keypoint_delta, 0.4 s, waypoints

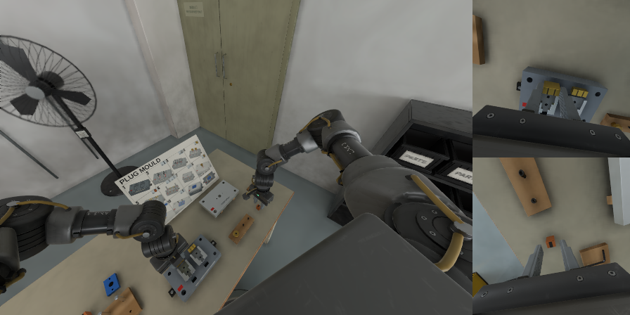R 115 719 414, 0 100 0, -68 0 74, 34. L -223 695 163, 0 100 0, 63 0 78, 31. Base. Camera 770, 0 69 72, 100 0 0

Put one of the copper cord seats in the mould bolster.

R501510499500499501499499500 L500509499481499477521500526
